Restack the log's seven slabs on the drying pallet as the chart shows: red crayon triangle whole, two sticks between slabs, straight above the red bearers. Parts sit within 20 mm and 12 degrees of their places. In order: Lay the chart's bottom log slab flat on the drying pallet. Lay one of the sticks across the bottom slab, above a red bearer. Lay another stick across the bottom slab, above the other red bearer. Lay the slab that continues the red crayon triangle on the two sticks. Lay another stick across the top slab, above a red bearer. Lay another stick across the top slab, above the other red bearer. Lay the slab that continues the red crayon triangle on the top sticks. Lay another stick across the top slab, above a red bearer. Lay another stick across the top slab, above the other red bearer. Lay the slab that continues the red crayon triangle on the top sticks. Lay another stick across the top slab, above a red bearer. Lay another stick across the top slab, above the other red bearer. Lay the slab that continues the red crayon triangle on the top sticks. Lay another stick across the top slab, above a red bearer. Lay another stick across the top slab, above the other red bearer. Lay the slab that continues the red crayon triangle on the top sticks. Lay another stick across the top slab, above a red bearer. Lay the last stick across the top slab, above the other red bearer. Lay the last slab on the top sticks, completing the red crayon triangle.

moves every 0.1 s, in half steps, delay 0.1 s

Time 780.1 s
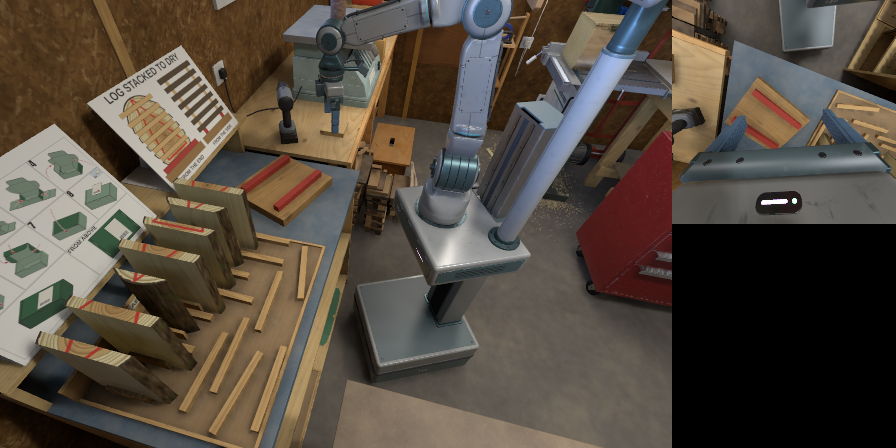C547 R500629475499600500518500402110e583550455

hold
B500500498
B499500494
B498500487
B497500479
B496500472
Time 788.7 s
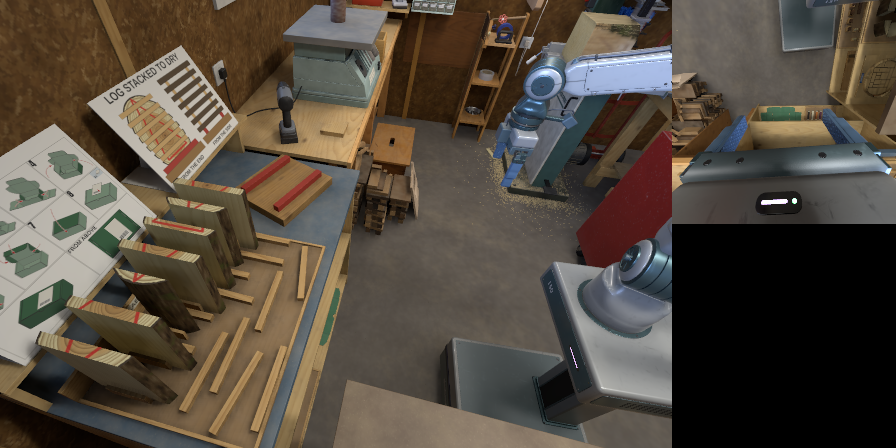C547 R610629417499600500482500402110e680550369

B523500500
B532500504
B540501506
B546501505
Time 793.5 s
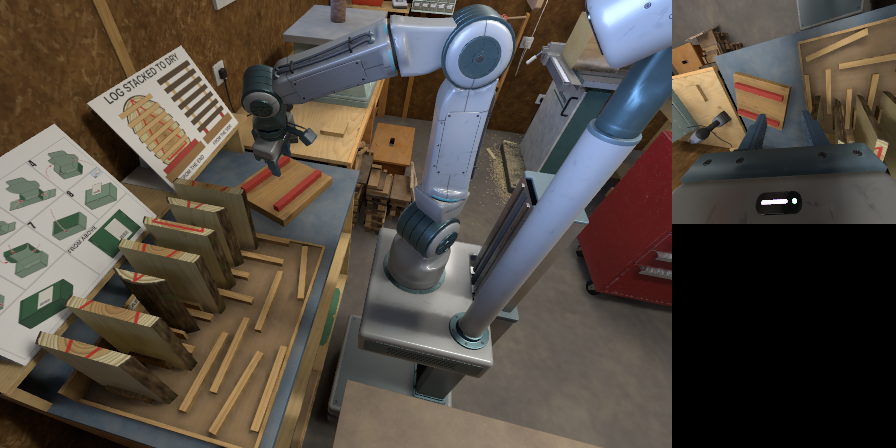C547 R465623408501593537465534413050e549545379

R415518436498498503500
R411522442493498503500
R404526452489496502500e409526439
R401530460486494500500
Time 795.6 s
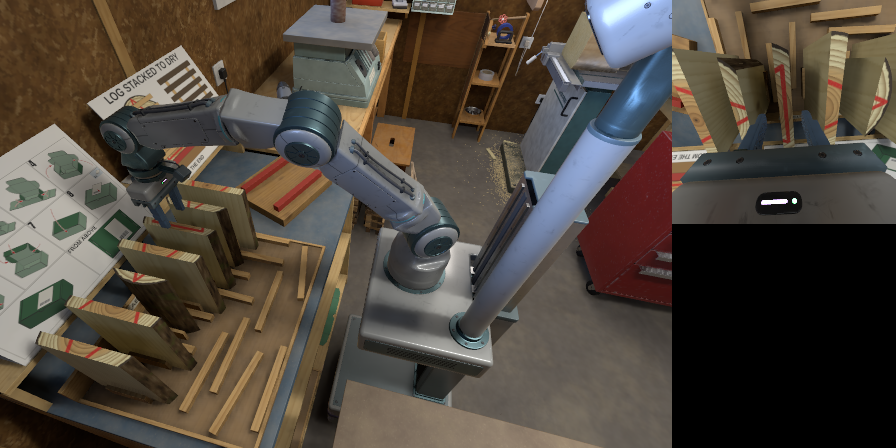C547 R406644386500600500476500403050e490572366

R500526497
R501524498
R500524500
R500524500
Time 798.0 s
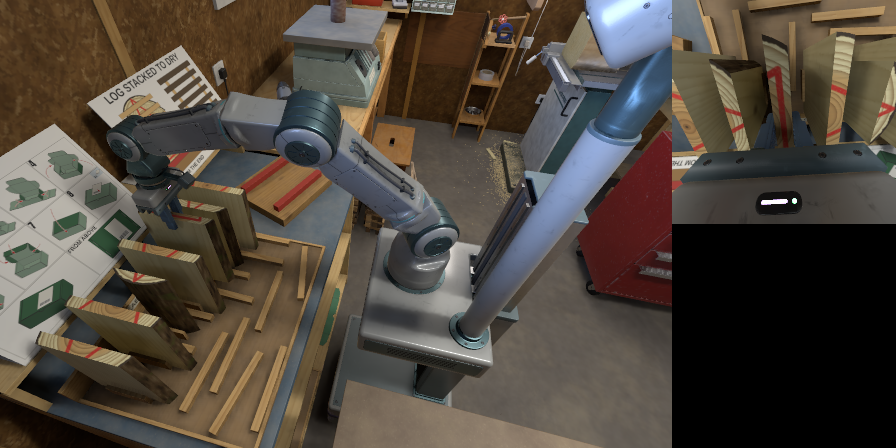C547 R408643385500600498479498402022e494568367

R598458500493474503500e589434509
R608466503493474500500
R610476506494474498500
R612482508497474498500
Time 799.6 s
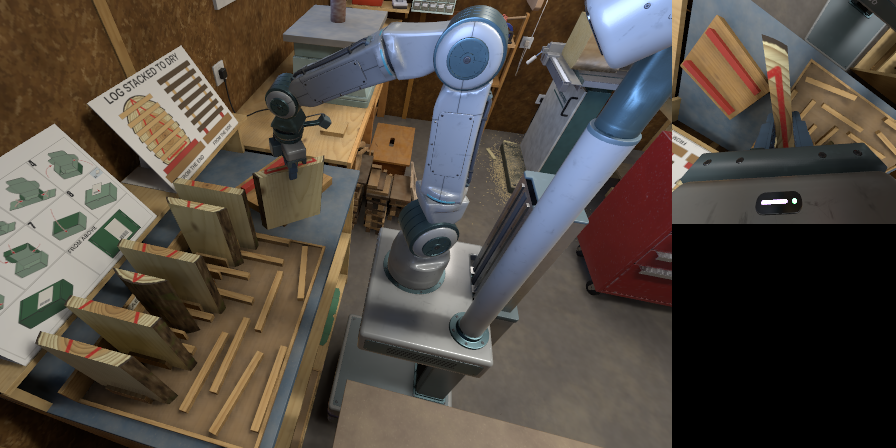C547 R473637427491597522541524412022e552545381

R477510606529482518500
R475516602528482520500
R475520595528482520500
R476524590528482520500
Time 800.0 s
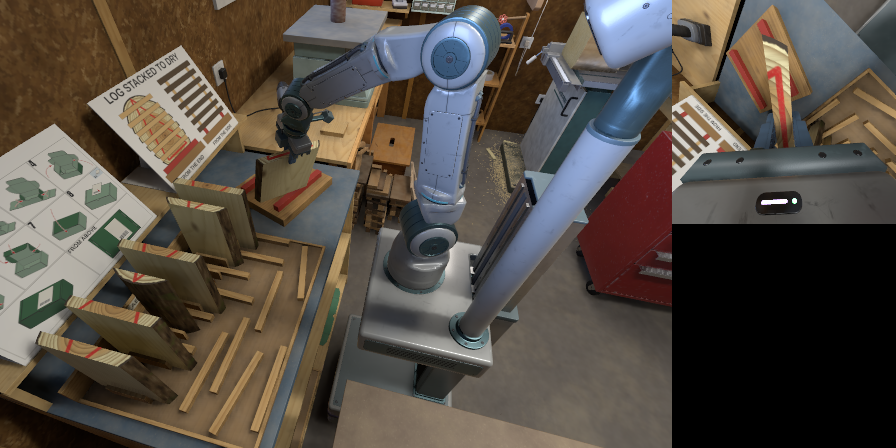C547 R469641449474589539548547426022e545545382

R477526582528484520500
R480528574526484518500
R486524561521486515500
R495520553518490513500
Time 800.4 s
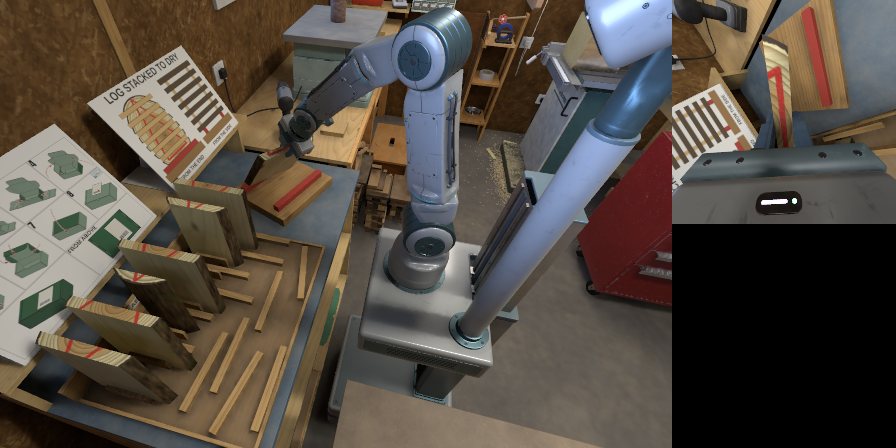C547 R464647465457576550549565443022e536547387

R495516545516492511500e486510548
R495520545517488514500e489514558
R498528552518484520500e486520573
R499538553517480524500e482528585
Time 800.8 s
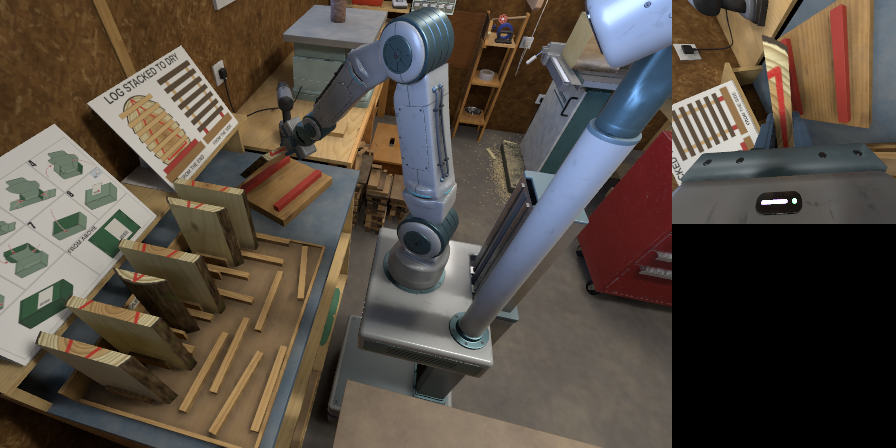C547 R463653474447566553548575455022e533550400

R504542554516478526500
R508546547518478527500
R514550539518480530500
R518552527520482531500
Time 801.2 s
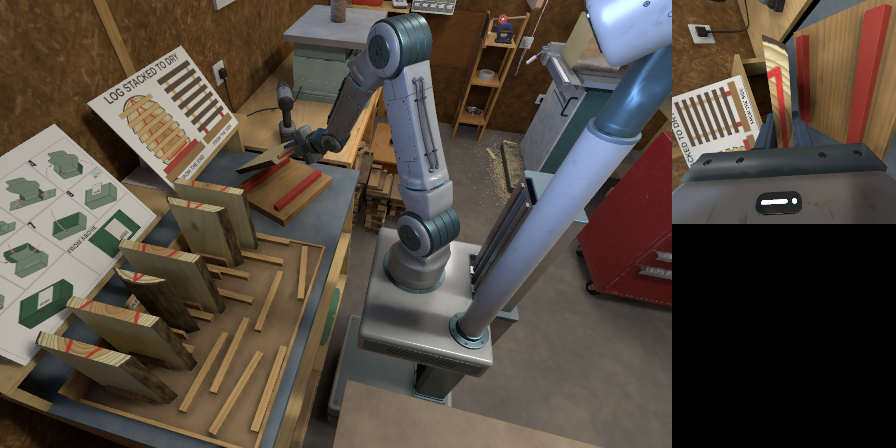C547 R465663485429550549540587471022e529559420

R522554510520486534500
R525554493522492535500
R526550474522500535500
R522546462520506534500
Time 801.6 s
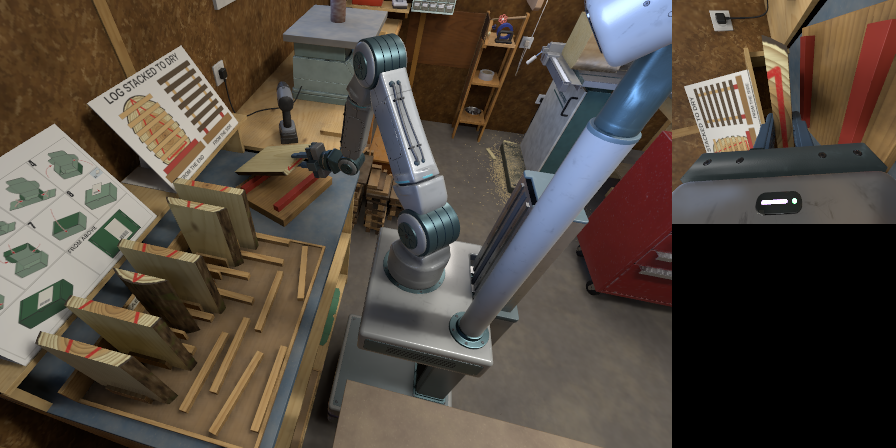C547 R469675486416525548522597487023e524577440

R519542459518512530500
R514538463514512525500
R507530473512510518500e485580543
R504520483508506513500
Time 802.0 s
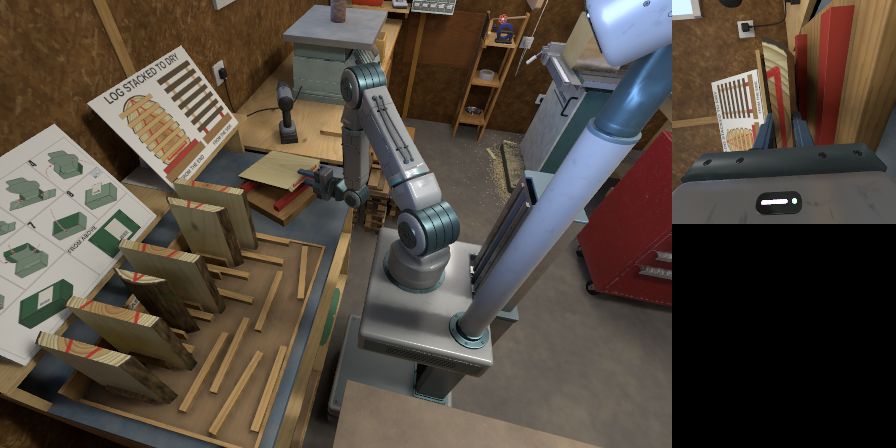C547 R473685478418506557505600497025e518596452

R503510492504502508500
R501502498503500507500
hold
hold
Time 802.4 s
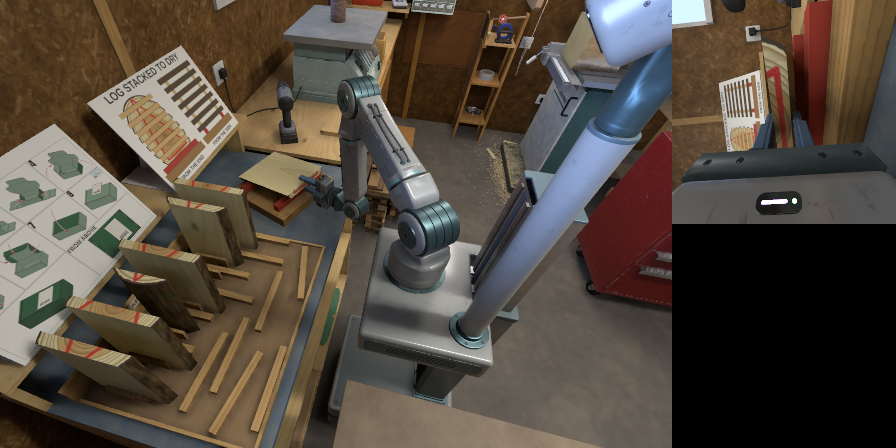C547 R474688476419501558501600500024e518600454

hold
hold
R498494499
hold
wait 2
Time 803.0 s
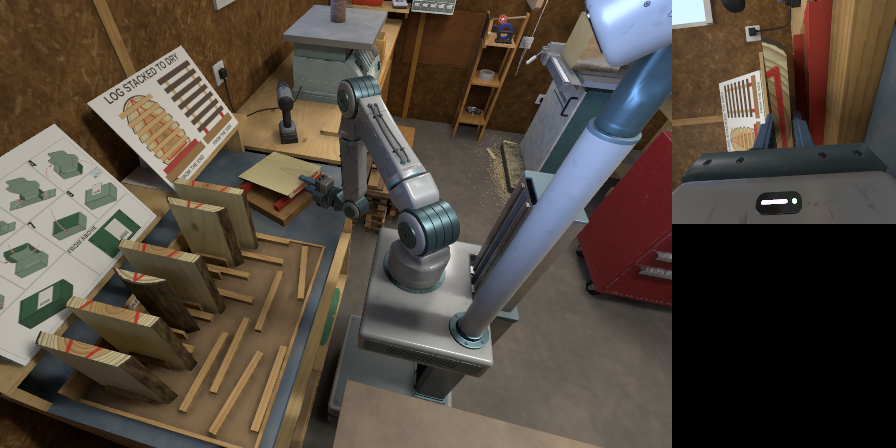C547 R473688476419501558501600499024e518600454

R505502496
R507508493
R506514495
R502514497
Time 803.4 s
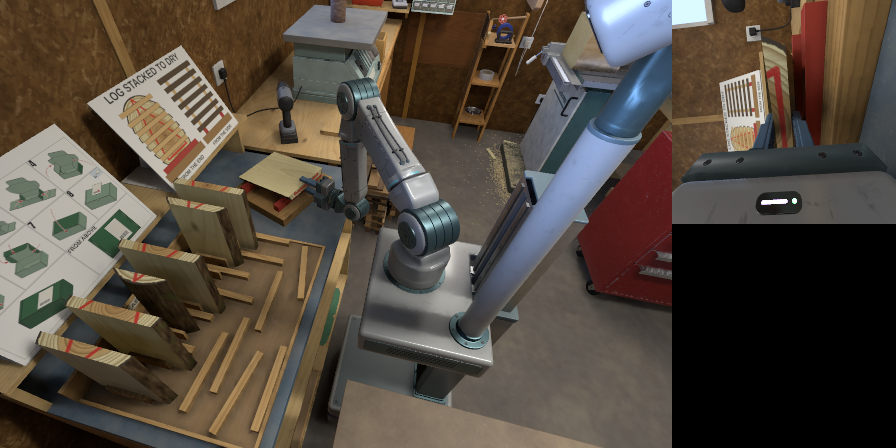C547 R474690475419500558500600500024e517603455

R500514500
R500512500
R500510500
R500508500499500502510
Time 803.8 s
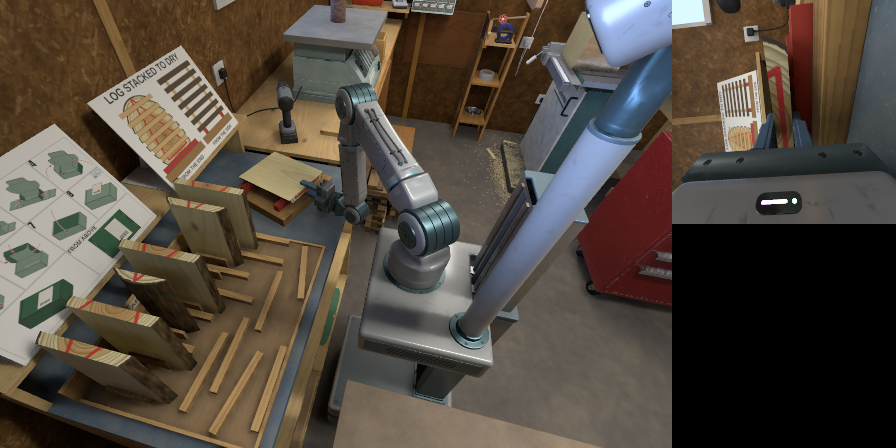C547 R474693475419500558501600500022e517606456

R500504500499500502507
hold
hold
hold
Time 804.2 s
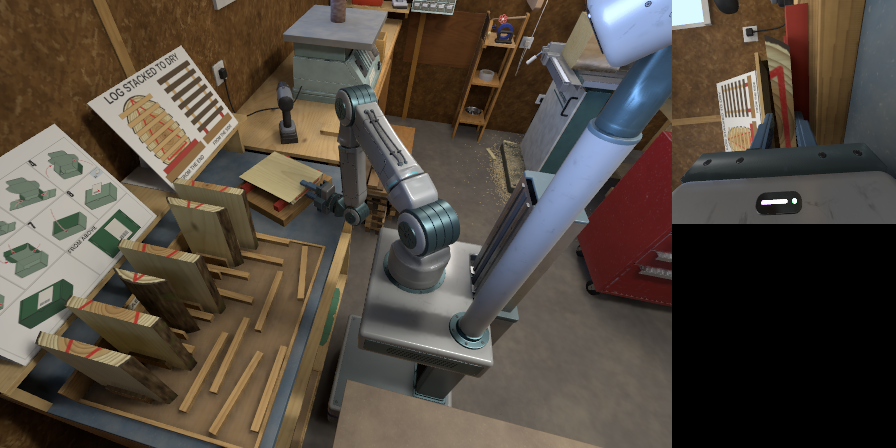C547 R474693475419500558500600500029e516607456

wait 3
R501502498
hold
R500500500
hold
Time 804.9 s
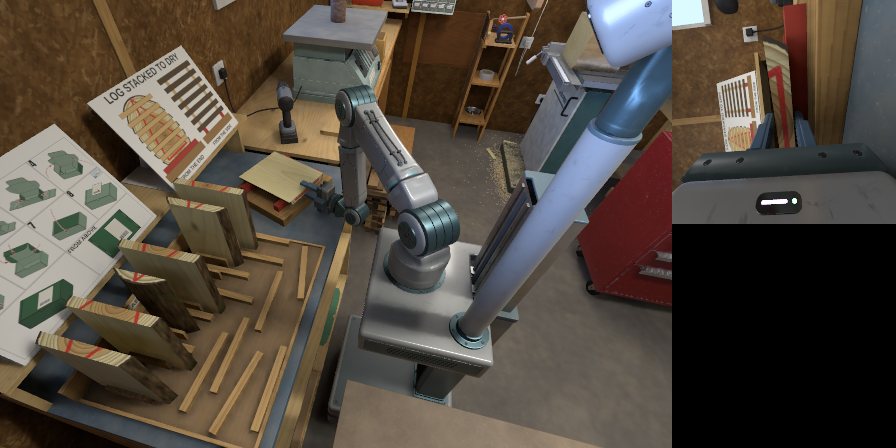C547 R474694475419500558500600499029e516607456

hold
R520500485
R541500470e527510517
R546498466498496496500e547502521
R537494472496490492511e553484515
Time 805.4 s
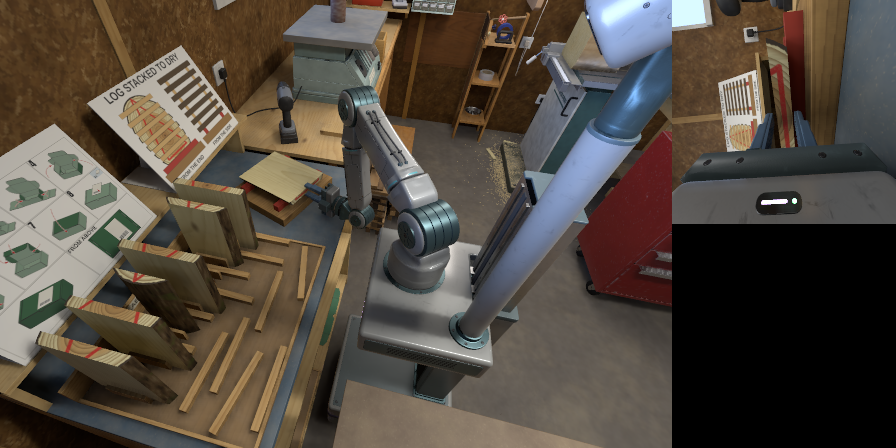C547 R481694470418502558501600499029e522608459

R520492478492480487500
R507490483490474483500
R497488483489470480500
R491488481489470478500
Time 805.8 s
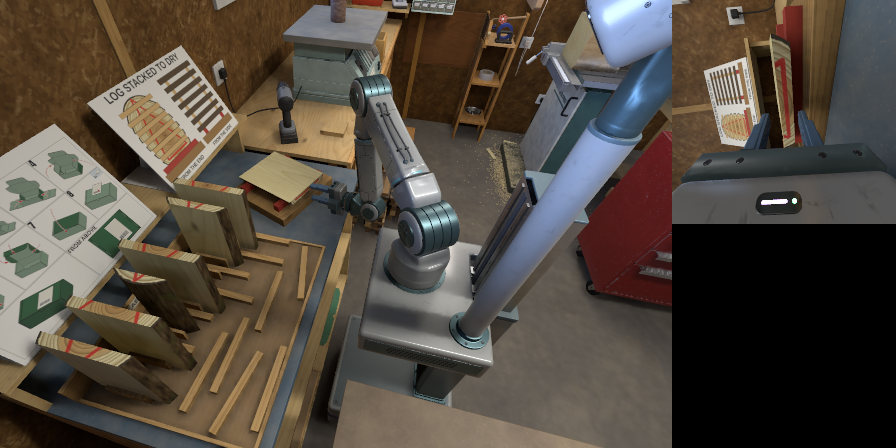C547 R483692466411515543513599493040e526597456

R486490478487472476500
R481490472488474475500
R476492468490476473500
R470492462491476471500
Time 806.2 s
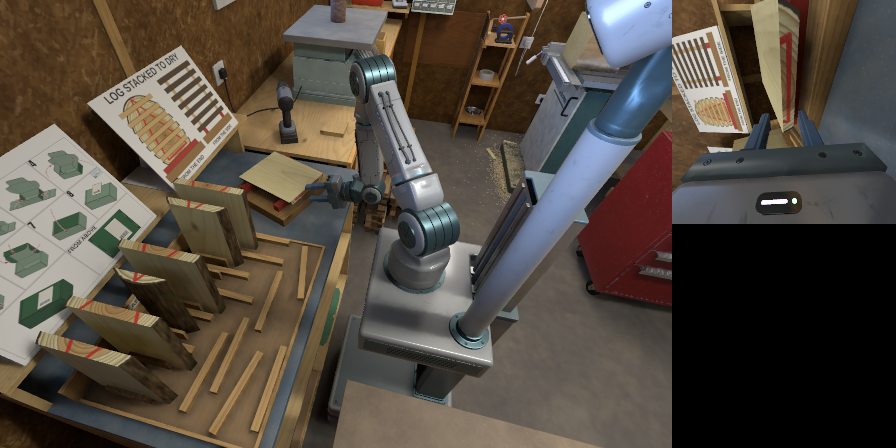C547 R479690461409534523533594490040e524582445

R467494457492478470500
R464494450495480469500
R457498443497484466500
R452502437498488464500
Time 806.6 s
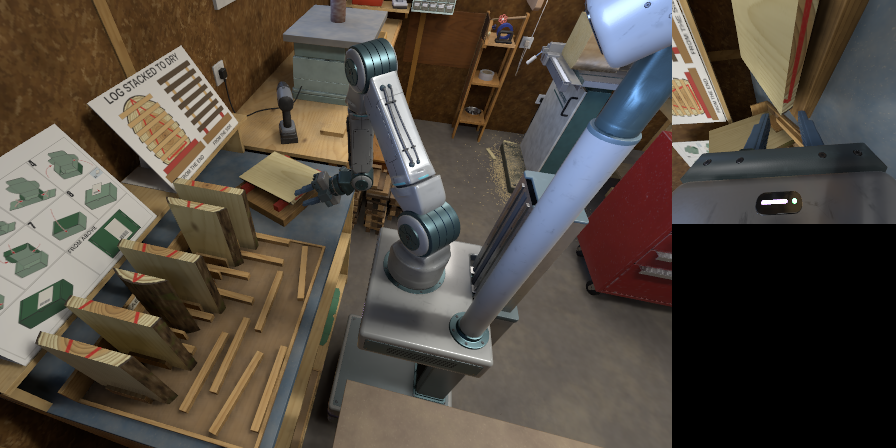C547 R471689451417555508554583492040e520570430

R446508431499492463500
R445512425502496462500
R448516417505500465500
R455518410506504463500
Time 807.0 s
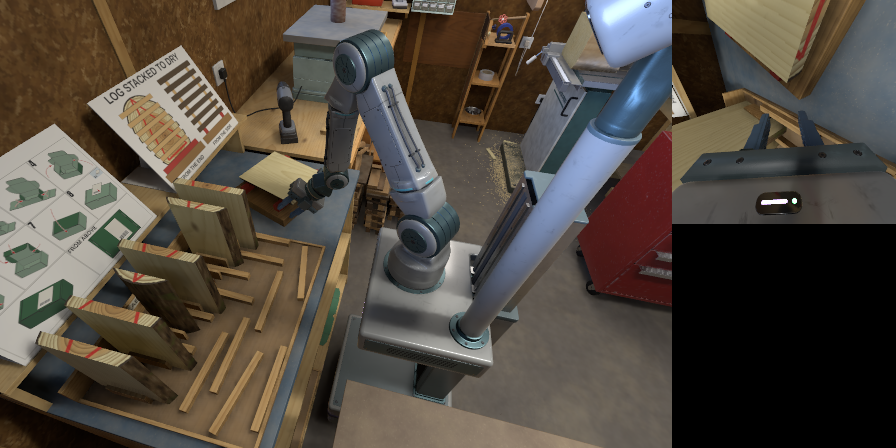C547 R460691435434575506575566494040e513563412

R468516402505508465500
R481510399504510466500
R493508395501508467500
R499506394499508467500
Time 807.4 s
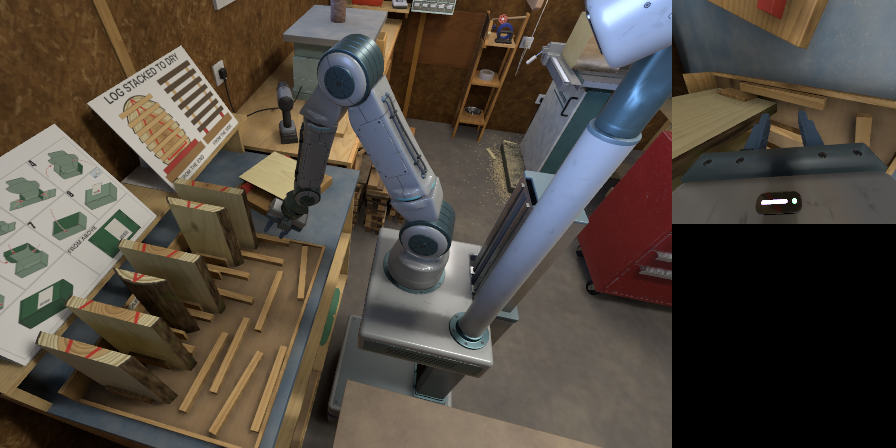C547 R455694413455589512588546491040e508559391

R503504392496508468500
R506504390494508467500
R510504392491508467500
R511506393489506468500
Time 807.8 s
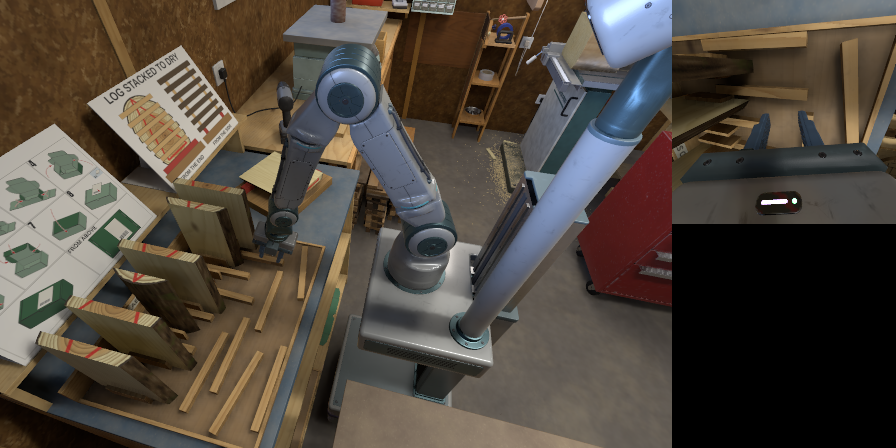C547 R455695390478597510596523483040e507559377

R511510405487504469500
R510514419488504475500
R507512441489504480500
R506508460492502487500
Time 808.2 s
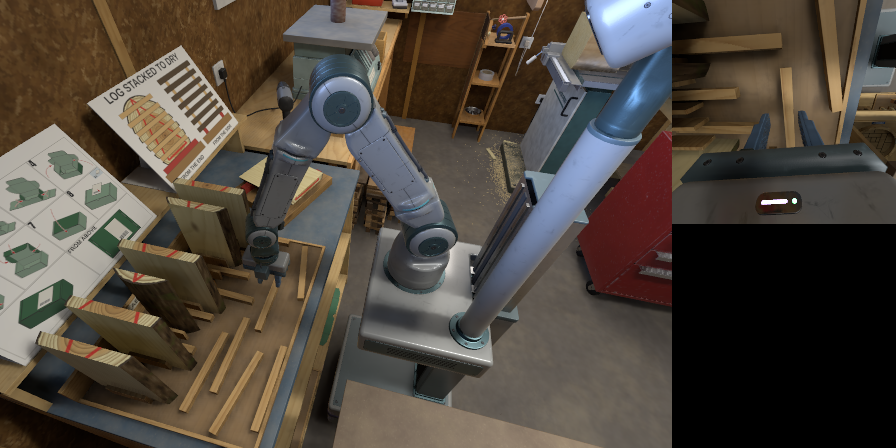C547 R457697372497600502598503479040e502562375

R503502482495500494500
hold
R500500500
hold
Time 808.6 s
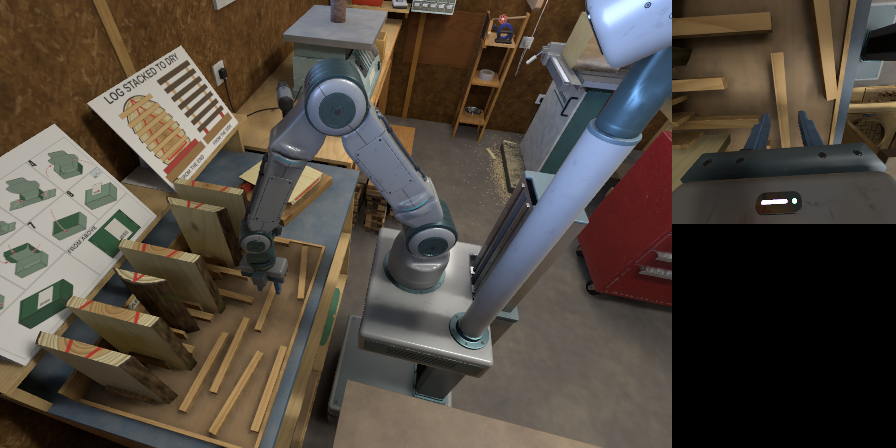C547 R458697369500600500598500479040e501562375

R500502500
R497512500
R496522499
R495526497
R497526498
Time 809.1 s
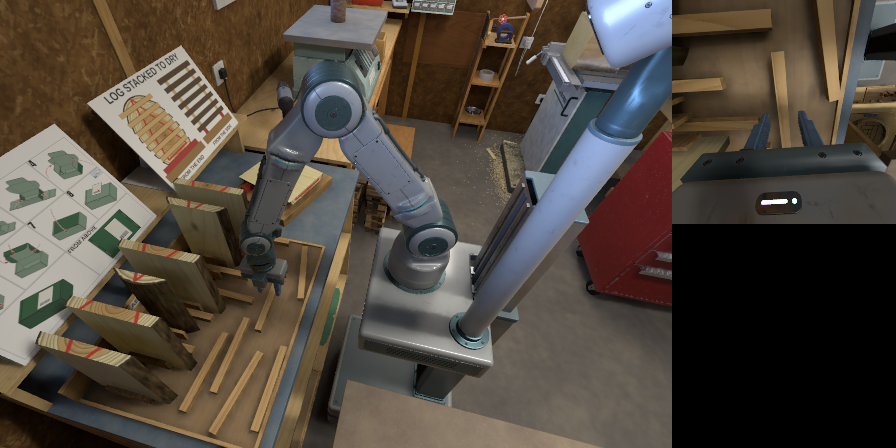C547 R457700369500600500598500479040e498565375

R498524499
R500524500
R500522500
R502518501
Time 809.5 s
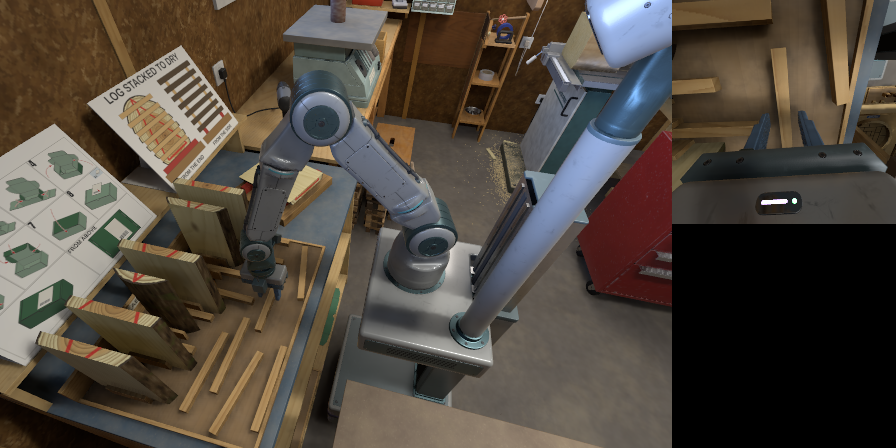C547 R457706369500600500598500479040e494568375

R502512501500502500500
R500506500
hold
R500502500
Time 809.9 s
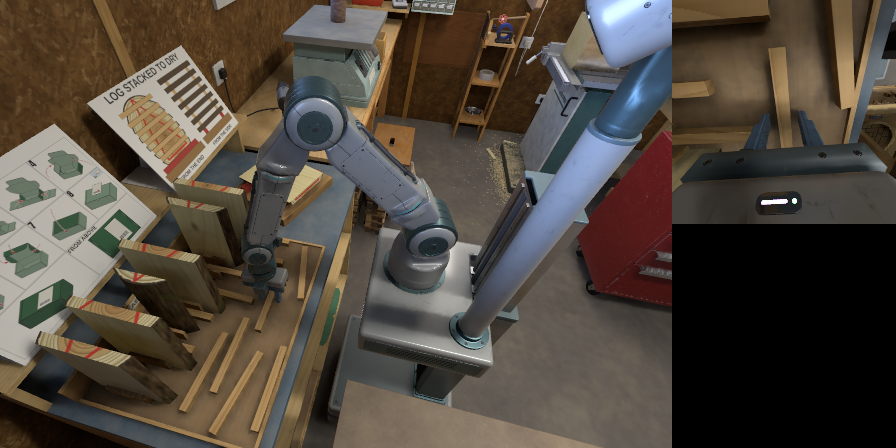C547 R457708369500600500598500478040e493569374

R500500500500500500460
R500500500
R500500500
hold
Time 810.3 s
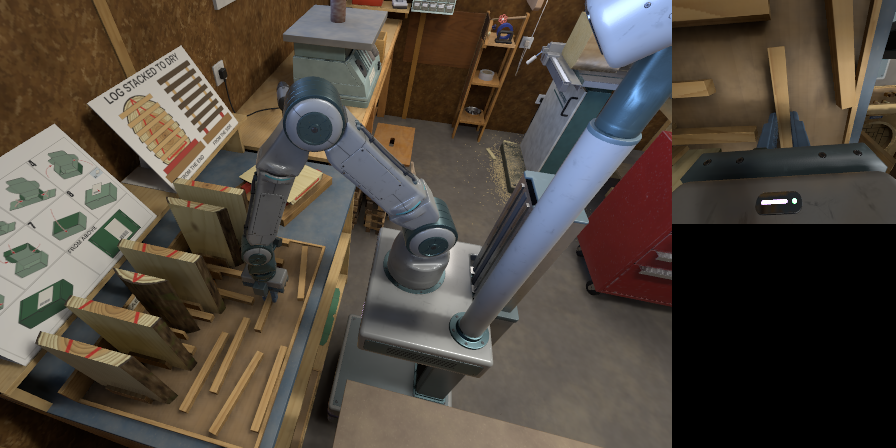C547 R457708369500600500598500478017e492569374

hold
hold
R500474503e519484494
R503448510e539466500
R508436537500504500500e552460524
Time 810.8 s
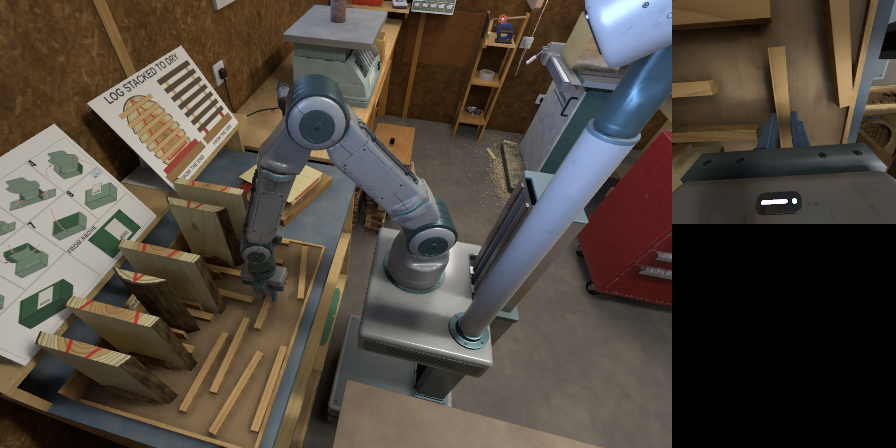C547 R457703370500600500598500478017e496566374

R514440571498508499500
R515452594498508499500
R518464600501508498500
R519472601501510498500
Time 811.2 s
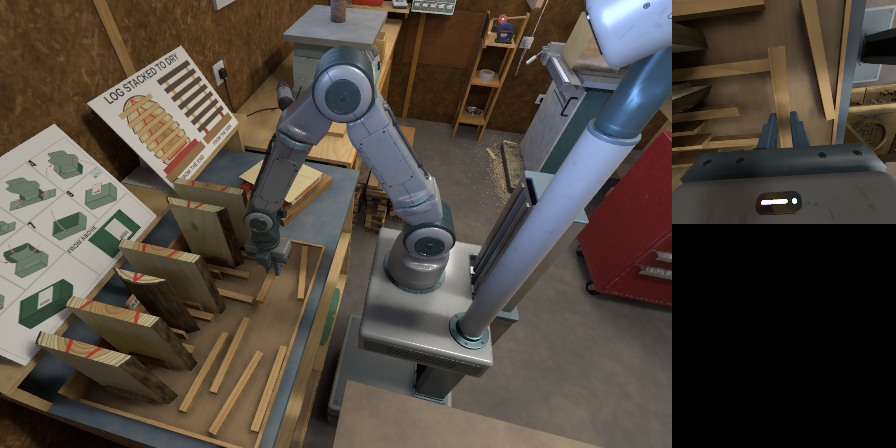C547 R460692388500600499596499473017e507559384

R517474605501510498500
R517476607503510500500
R513478607503508500500
R509480606502508501500
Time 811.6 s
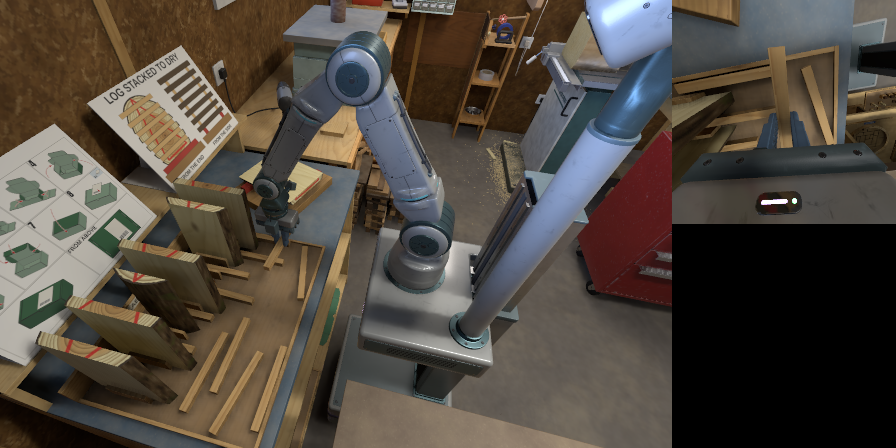C547 R464687410501600500594499466017e513557394

R502480609502510501500
R492482609503510500500
R484484606501510498500
R475488605500508500500
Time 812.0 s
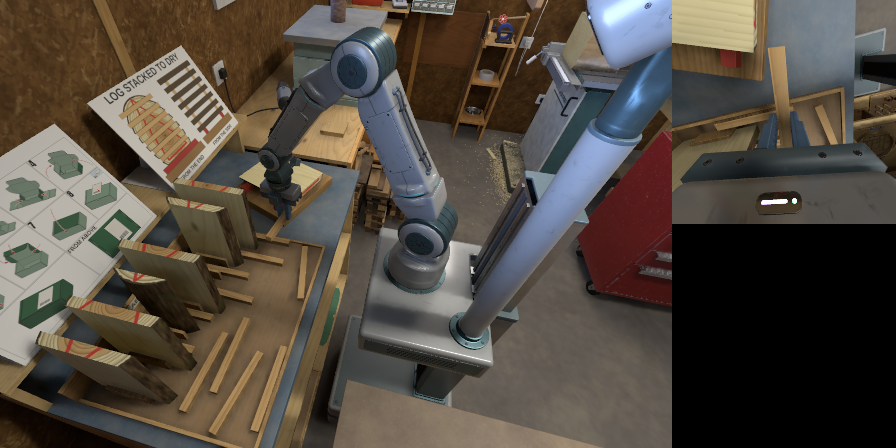C547 R463683433501600501591499460017e513559403

R471490607500508500500e479526541
R467490606502510501500
R462492603502510501500
R462494603502508501500
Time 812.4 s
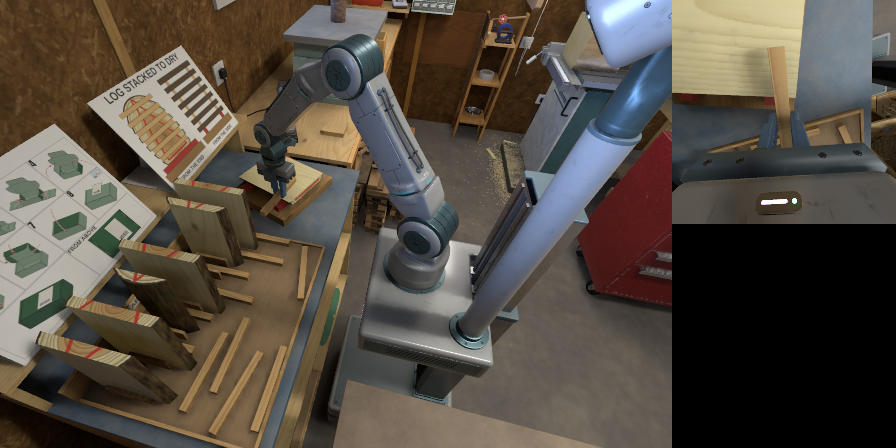C547 R456681456501600501589499454017e508566413

R462496603502508501500
R460498602500508500500
R460498602499508502500
R461502605500510503500
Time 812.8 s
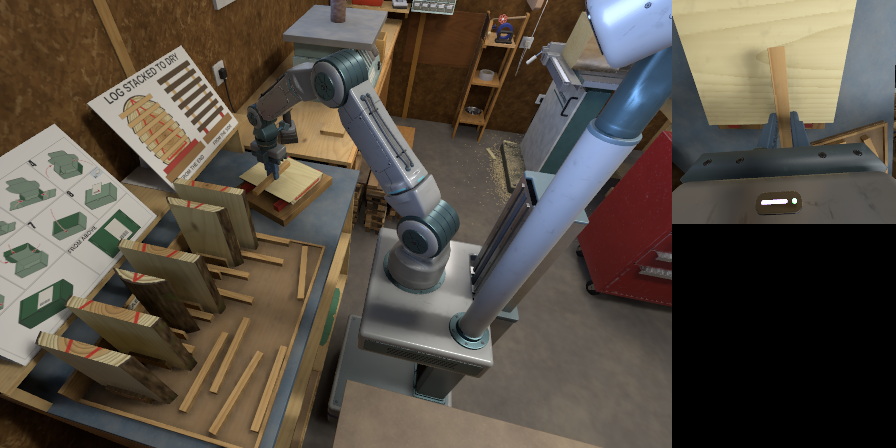C547 R448680478501600501586499448017e503578425

R460506602500510503500
R465514592502508501500
R468520580502506501500
R476522559500506503500
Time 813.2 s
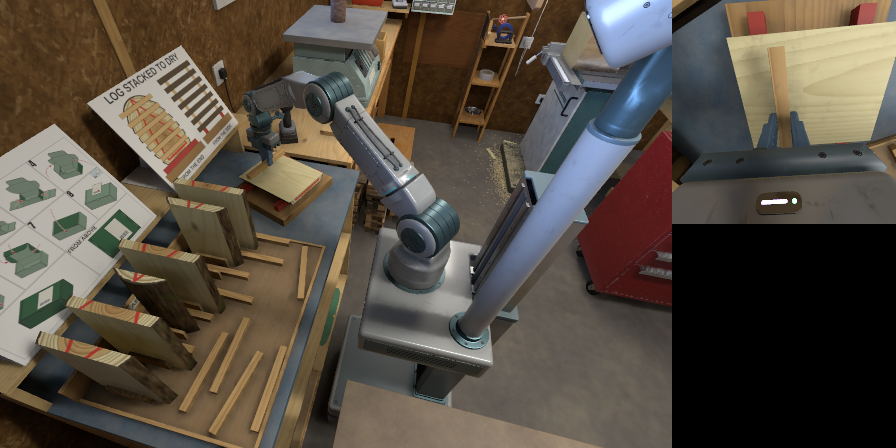C547 R441683498501600501582500443017e497595436

R485522536499504502500
R493514517
hold
hold
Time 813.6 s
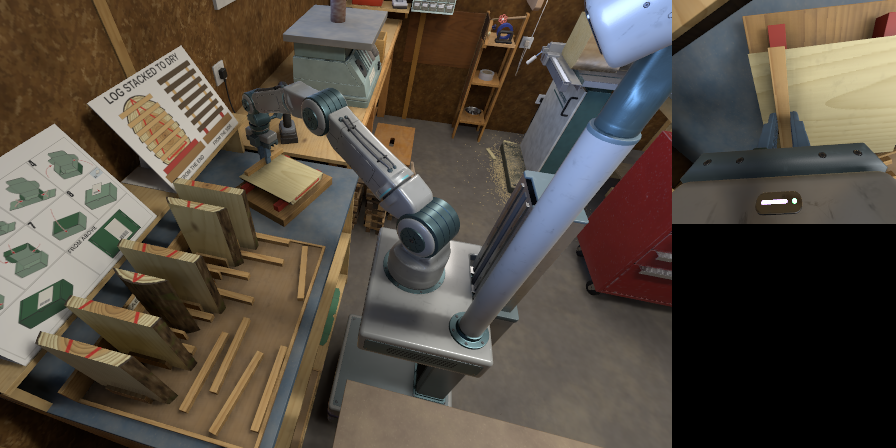C547 R439686503500600500581500442017e496603440

R501500498
R500502500
R498512499
R498520496
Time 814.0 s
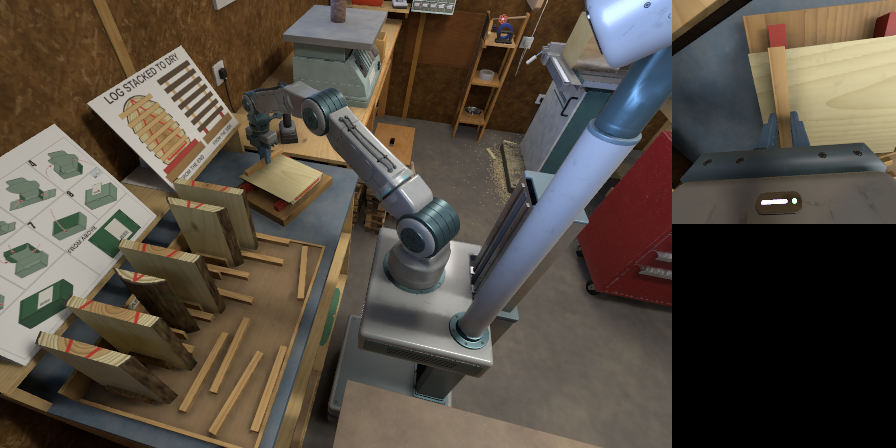C547 R439687503500600500581500442017e496603440

R498520496
R498512499500500500517
R500506500
hold
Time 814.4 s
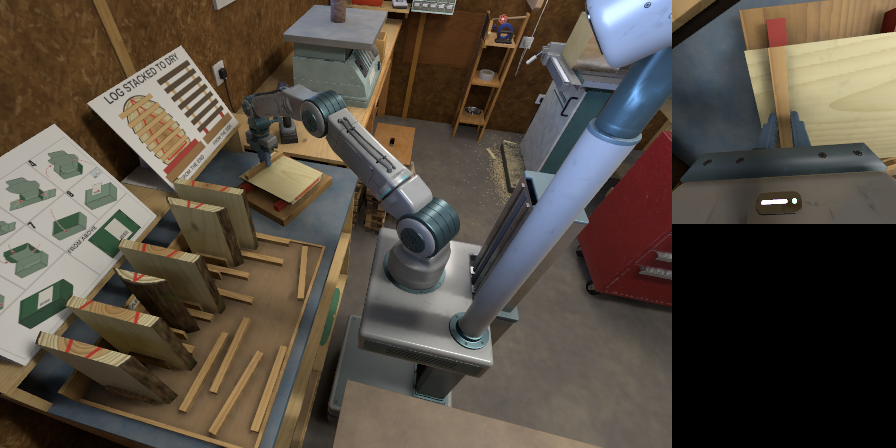C547 R439690502500600500581500442034e495605440

hold
R500494500
R500472500
R501450496500500500506
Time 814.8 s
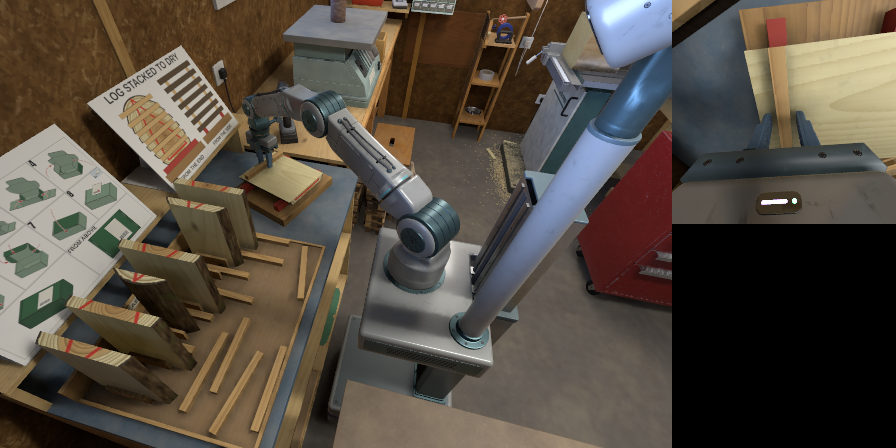C547 R438688502500600500581500442034e495604440

R510442468502492501500
R522448437503486502500
R531466414503482502500
R538488404500482500500
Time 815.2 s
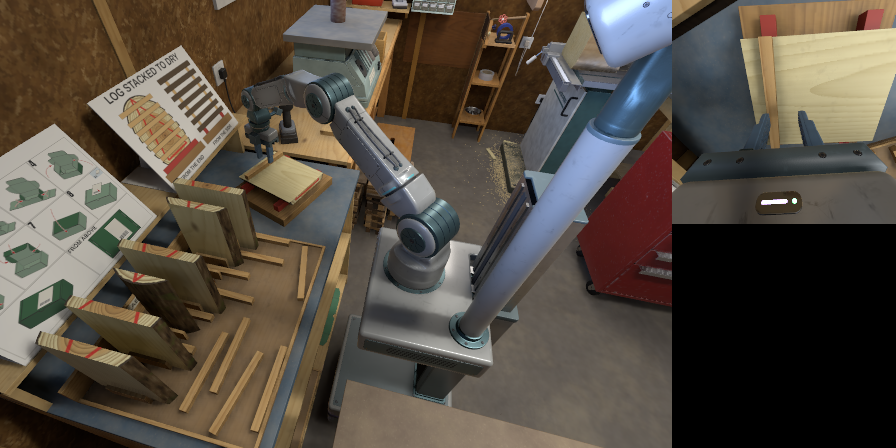C547 R442678491498600502586502449040e500586432

R538506400498482499500
R538510400497482500500
R538512400498484499500
R540516401498484499500
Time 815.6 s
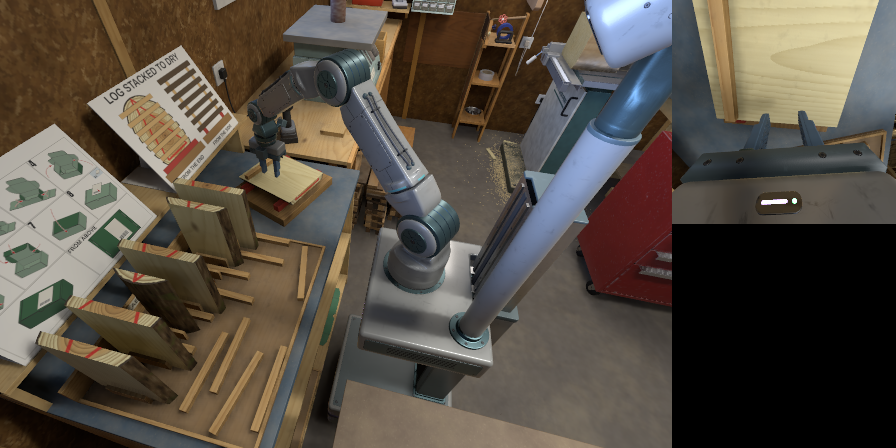C547 R450680470498600501592502460040e507572421

R538518400498484499500e519458452
R539520403500484500500
R539520403500484500500
R539522403498484499500
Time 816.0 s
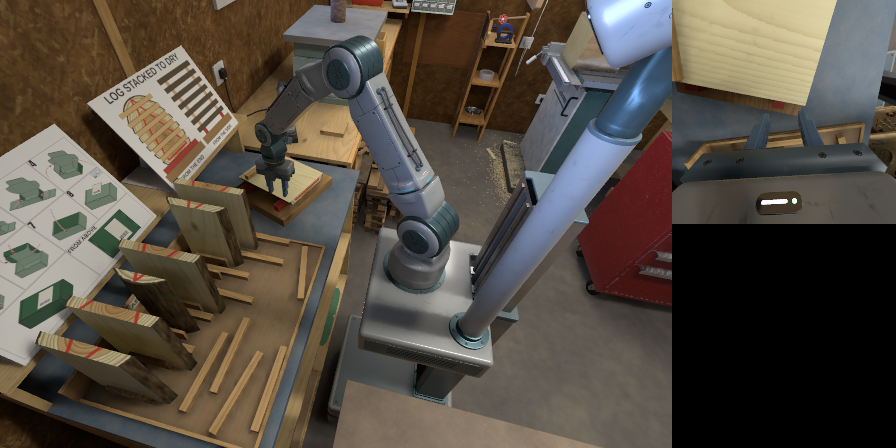C547 R459684449498600501596502472040e511564412

R538524404500486497500
R538526404500486497500
R539526403500484497500
R541526404498484499500
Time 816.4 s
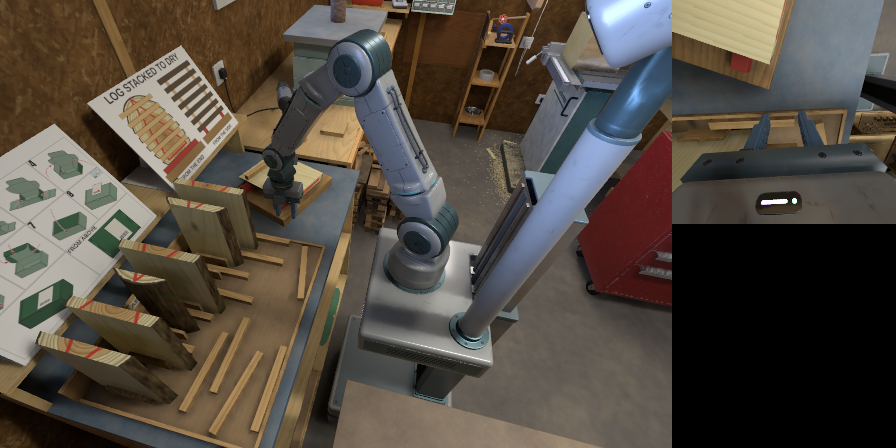C547 R467690428499600501598501483040e513560404

R539528405500484500500
R538526407501486498500
R536524413500486497500
R533520425498488499500
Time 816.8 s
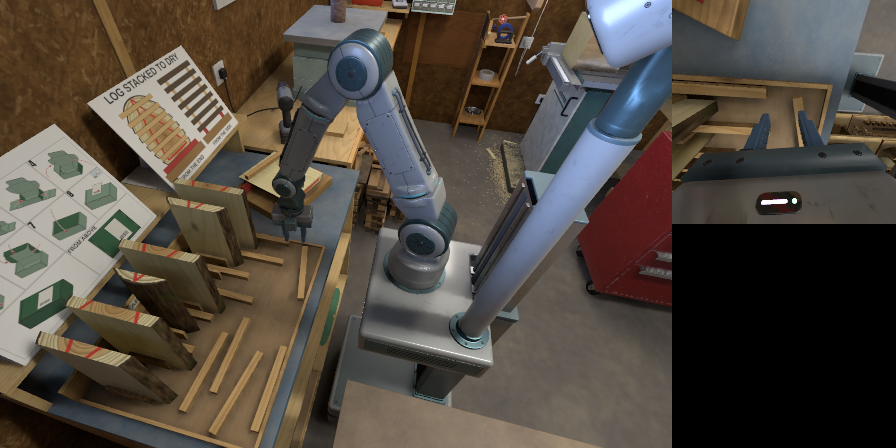C547 R474695408500600501600500494040e512558396

R525516444498490499500
R516510463
R508506481500498500500
hold
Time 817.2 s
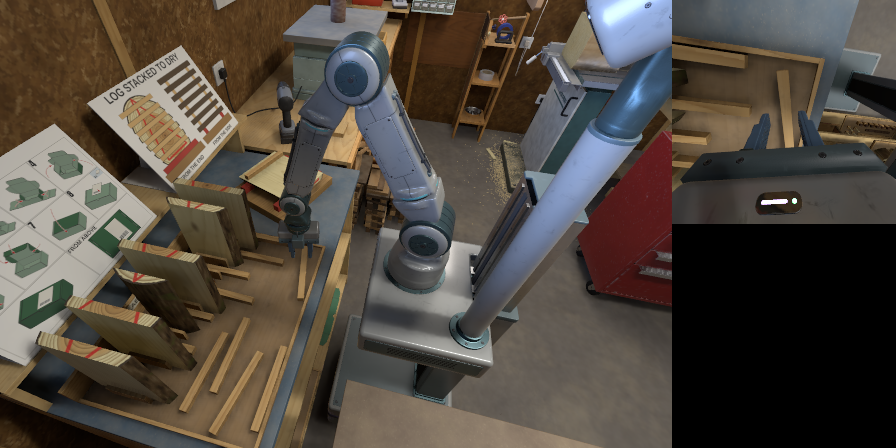C547 R478698399500600500600500498040e511558392

hold
hold
R502520511
R502538521
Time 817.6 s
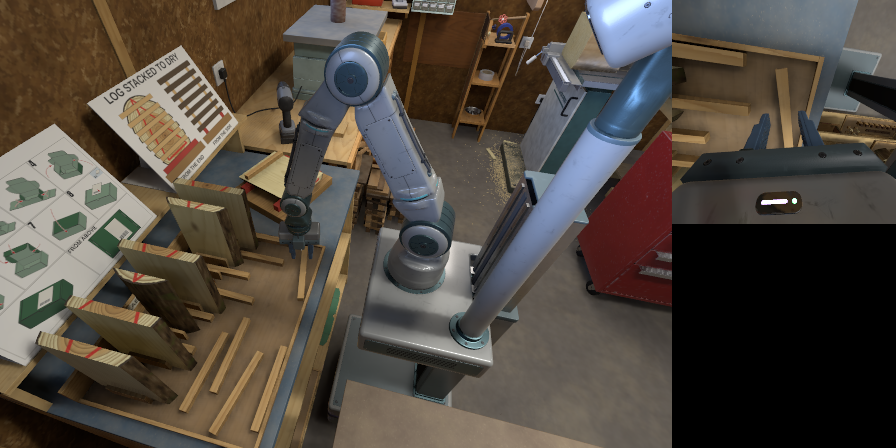C547 R479699400500600500600500498040e509559393

R502538518498498499500
R501528506
R501520498
R501518498
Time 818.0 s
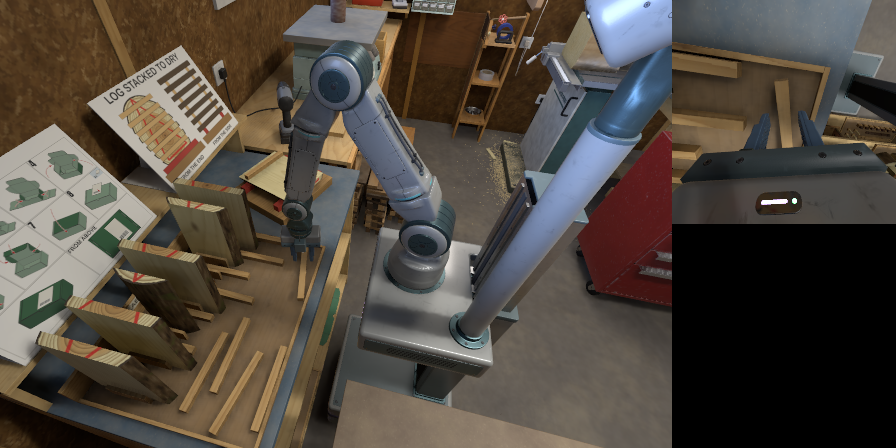C547 R479706402501600500600499499040e503563397

R500512500
R500508500
hold
hold
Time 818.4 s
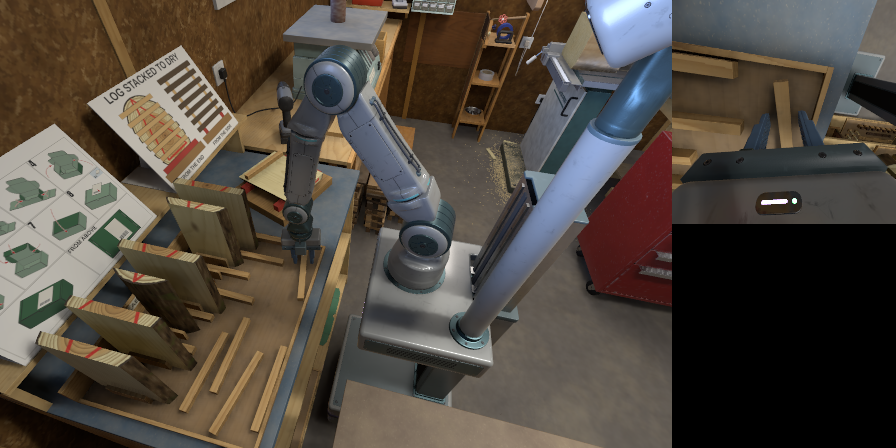C547 R479708402501600500600499499040e502565397

R500500500500500500460
hold
R500502500
hold
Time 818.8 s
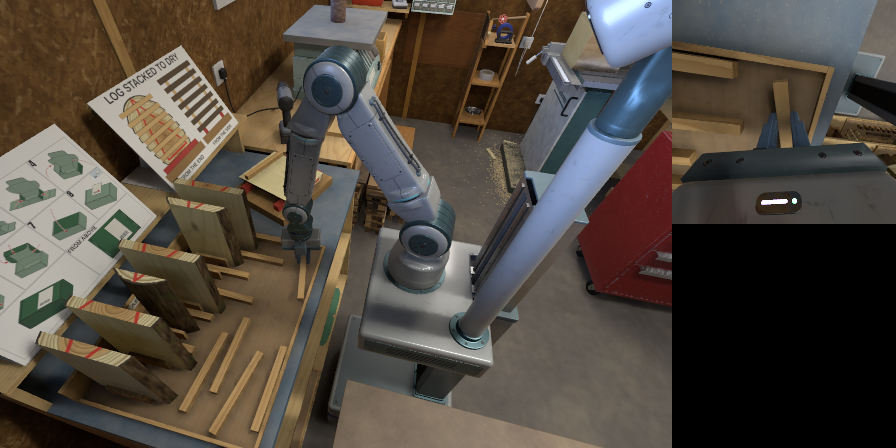C547 R479708402501600500600499499017e501565397

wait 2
R500474503500502500500
R499446512500504500500
R496434541500510500500e560462501
R492440575501518498500e554472513
